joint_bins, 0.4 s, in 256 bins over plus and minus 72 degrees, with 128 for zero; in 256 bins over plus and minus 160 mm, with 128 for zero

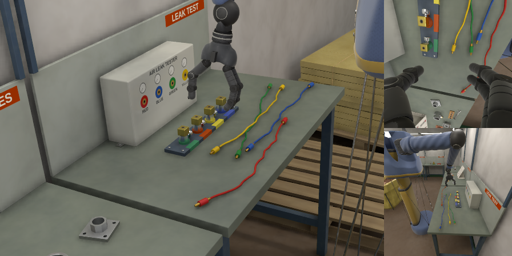R joints 98 36 -127 126 -48 -22 0, 591 -111 192, 17 17 -97, -98 17 -14, 103, tips 0 -68 177, 15 58 178, -15 58 178. Torso joints 935. Base. Camera 141 1365 852, 30 -85 -44, -95 -30 -7

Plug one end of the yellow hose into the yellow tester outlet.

117 126 133 119 122 131 125 121 128 138 128 128 116 119 128 116 119 129 128 128 128
